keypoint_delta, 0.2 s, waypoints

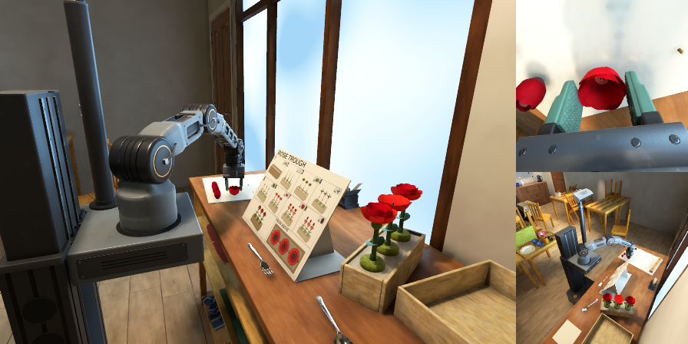R -108 455 1290, 0 100 0, 100 0 4, 51. Base. Camera 500, 0 28 96, 100 0 0

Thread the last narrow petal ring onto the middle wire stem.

R500480499510500502490500502 B500500500
